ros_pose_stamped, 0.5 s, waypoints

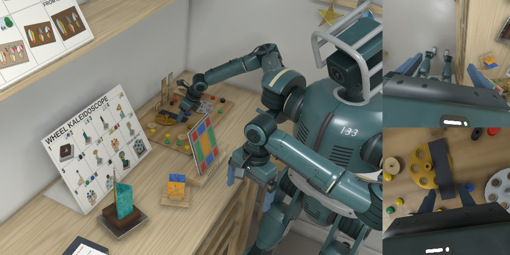R 1 -706 32, 11 -32 -94, -95 -31 0, 53. L 415 -31 340, 0 0 -100, 0 -100 0, 110. Base. Camera 1119 415 1145, -58 -55 -60, -72 69 6
right_pose: {position: {x: 0.0014, y: -0.7062, z: 0.0324}, orientation: {x: 0.797, y: -0.578, z: 0.142, w: 0.100}}
right_gripper: {position: 0.0531}
left_pose: {position: {x: 0.4150, y: -0.0310, z: 0.3404}, orientation: {x: -1.000, y: 0.000, z: 0.000, w: 0.000}}
left_gripper: {position: 0.1100}
base: {forward: 0.0000, left: 0.0000, turn_left: 0.000}

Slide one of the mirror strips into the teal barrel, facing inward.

right_pose: {position: {x: 0.0009, y: -0.7055, z: 0.0245}, orientation: {x: 0.797, y: -0.578, z: 0.142, w: 0.100}}
left_pose: {position: {x: 0.4152, y: -0.0310, z: 0.3409}, orientation: {x: -1.000, y: 0.000, z: 0.000, w: 0.000}}
base: {forward: 0.0000, left: 0.0003, turn_left: 0.000}
